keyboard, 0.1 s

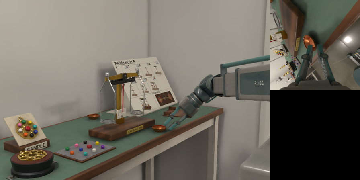R 140 355 1303, -70 71 7, 70 71 -6, 13. Base. Camera 385, 0 16 99, 100 0 0

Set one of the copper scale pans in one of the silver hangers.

-
